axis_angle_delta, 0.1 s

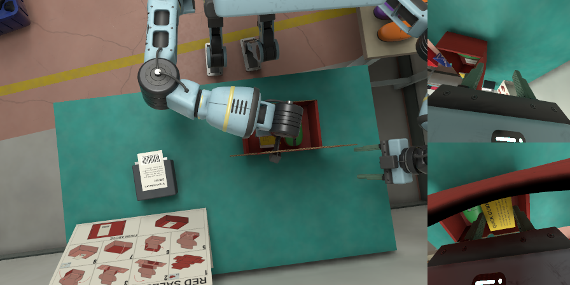R 529 -19 912, 1 0 -100, -4 -100 0, 59. L 655 211 964, -3 -55 -83, 100 -4 -1, 64. Base. Camera 603 -208 1869, -6 2 -100, 13 99 1

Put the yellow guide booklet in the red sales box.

right position: 0.2 -0.1 -1.4; rotation: 0.19 -0.13 -0.97 0.1; gripper: 5.6
left position: 0.0 0.0 0.0; rotation: 0.84 -0.05 -0.55 0.2
base: 0.0 0.0 0.0
